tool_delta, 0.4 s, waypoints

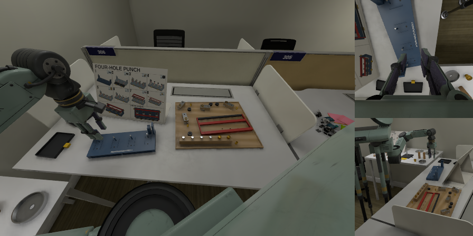R -298 365 264, 1 100 0, -11 0 -99, 34. Base. Head -28 48. Camera 544, 0 74 67, 100 0 0

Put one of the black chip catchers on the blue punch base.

R404499532500499500500
